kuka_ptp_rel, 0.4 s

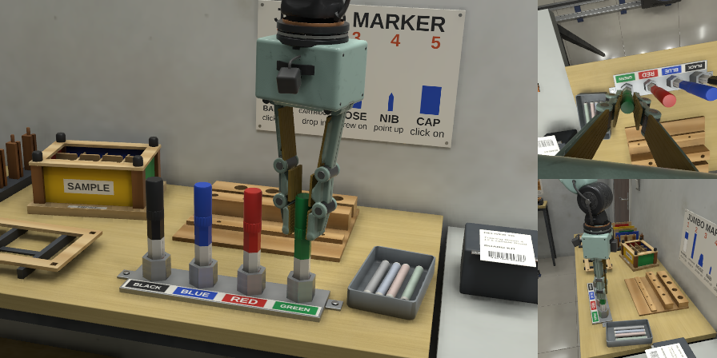R joints 30 44 94 0 42 167, 751 -416 127, 0 0 -100, 30 95 0, 24. Torso joints 144. Camera -163 -594 508, 92 23 -33, 25 -97 2

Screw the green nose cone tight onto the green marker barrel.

PTP_REL {A1 0.00, A2 0.00, A3 0.02, A4 -0.01, A5 0.00, A6 -2.94}
GRIP(38.6)
